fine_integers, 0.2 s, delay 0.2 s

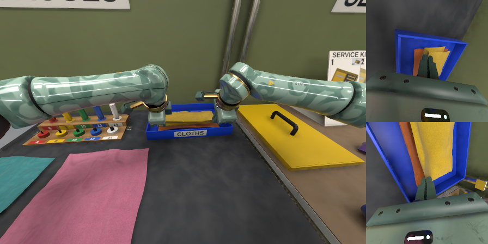R 684 -179 39, 49 -1 -87, 87 0 49, 2. L 690 38 41, 50 0 -87, 87 0 50, 2. Base. Head -6 36. Camera 291 -9 317, 81 -8 -58, -10 -100 0
68390,-17884,3874,19341,19259,4996,232,68959,3830,4126,19299,19253,5107,221,0,0,0,-985,6199

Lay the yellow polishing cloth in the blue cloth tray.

67550,-17968,3126,19454,19227,4908,0,68107,3841,3331,19367,19307,5030,0,-3,6,2,-983,6199
